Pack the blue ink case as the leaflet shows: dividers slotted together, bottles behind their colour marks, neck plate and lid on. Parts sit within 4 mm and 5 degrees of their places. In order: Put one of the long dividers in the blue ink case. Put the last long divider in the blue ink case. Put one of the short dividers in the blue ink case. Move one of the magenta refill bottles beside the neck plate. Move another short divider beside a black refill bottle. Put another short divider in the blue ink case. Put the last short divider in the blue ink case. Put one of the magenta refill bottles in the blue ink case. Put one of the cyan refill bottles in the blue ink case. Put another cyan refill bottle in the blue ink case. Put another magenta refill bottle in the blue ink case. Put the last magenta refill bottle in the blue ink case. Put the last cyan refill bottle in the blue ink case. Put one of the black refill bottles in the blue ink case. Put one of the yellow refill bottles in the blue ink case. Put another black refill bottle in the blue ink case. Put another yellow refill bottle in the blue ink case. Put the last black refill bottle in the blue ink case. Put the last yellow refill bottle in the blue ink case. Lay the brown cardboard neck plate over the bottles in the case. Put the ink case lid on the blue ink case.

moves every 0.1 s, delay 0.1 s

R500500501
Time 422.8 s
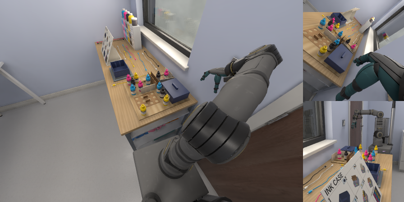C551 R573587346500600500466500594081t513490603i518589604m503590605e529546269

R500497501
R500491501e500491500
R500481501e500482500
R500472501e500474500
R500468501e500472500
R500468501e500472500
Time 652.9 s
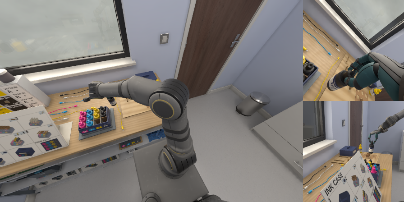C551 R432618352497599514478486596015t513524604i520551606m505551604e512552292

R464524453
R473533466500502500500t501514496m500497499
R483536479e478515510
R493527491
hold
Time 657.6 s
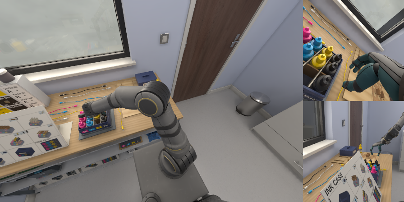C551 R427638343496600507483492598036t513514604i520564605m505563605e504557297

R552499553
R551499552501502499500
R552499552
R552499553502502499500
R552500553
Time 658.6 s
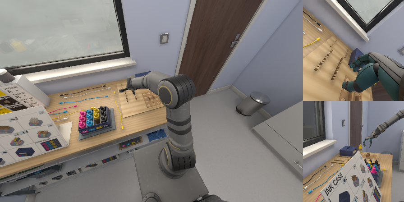C551 R467637384498599510486490599038t513514604i520565605m505564605e520555303

R552500553502502500500
R552500553
R552500552
R552499552501502500500
R552500552502502500500
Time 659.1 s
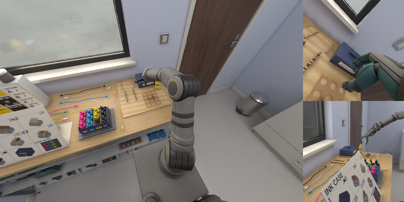C551 R488637406498599512489488599038t513514604i520565605m505564605e529562314

R551501552
R549505550502501500500
R541513541502501500500
R530520530
R517518517501501499500
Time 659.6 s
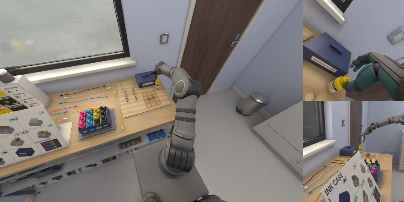C551 R510639430498599513491487599038t513514604i520565605m505564605e538576325

hold
R501503502
hold
hold
hold
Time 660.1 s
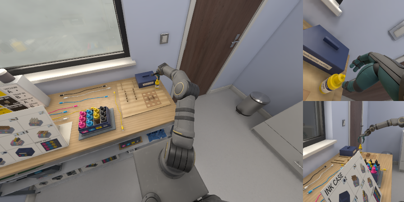C551 R515643434499599514492486599038t513514604i520565605m505564605e539581328

hold
R499500500
hold
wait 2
R500511500t500504500i500497500m500498500
R499522500t500506500i500495500m500495500
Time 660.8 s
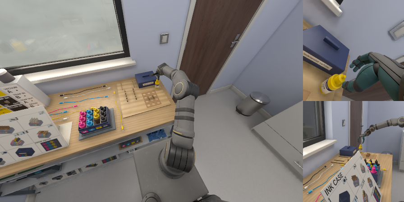C551 R514644434499599514492486599038t513514604i520565605m505564605e539581328

R498530500500499501500
R497529500t500505500i500495500m500496500e501513506
R498520500t500504500i500495500m500496500
Rt500504500i500495500m500496500
Rt500504500i500495500m501496500
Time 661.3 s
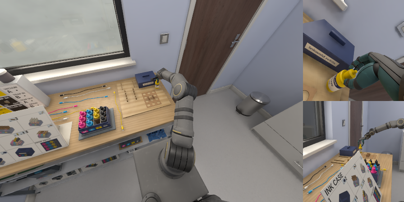C551 R514654434498599514491486599024t513521604i520557605m505558605e539585330

Rt500504500i500495500m501496500
Rt500504500i500495500m500495500
Rt500499500i499500500m500498500
Rt500505499i499498499
R501498500t501511497i499496498m500497498
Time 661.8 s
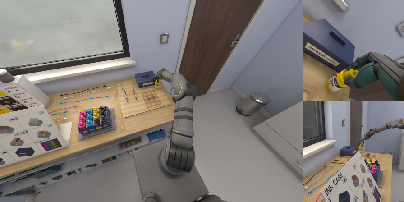C551 R514654434498599514491486599018t513523605i520554606m505554605e539585330

R501485500t501515496i499493498m500495498
R500468500t501514496
R499449499i499492498m499494498
R497436496
R493431492
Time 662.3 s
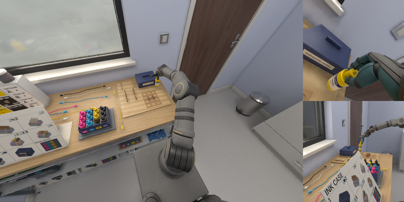C551 R513646434498599514491486599015t513525604i520553605m506553605e539582329

R488430487
R480435480
R472442473
R463455464e490466473
R457467458e488467470
